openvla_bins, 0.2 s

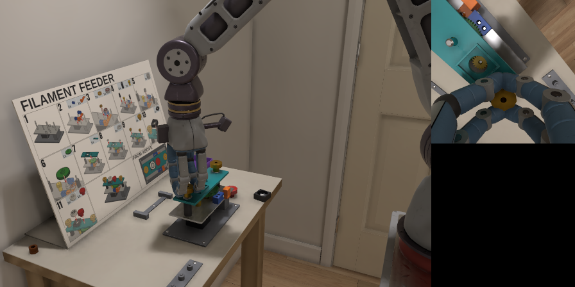R -56 86 811, 1 93 37, 38 34 -86, 0, tips 19 -4 145, 18 3 145, -18 5 145, -18 -2 145. Base. Camera 495, -1 -93 -37

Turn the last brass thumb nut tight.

128 128 128 128 212 162 1 128 130 127 128 126 126 128 125 126 128 131 126 128 128 128
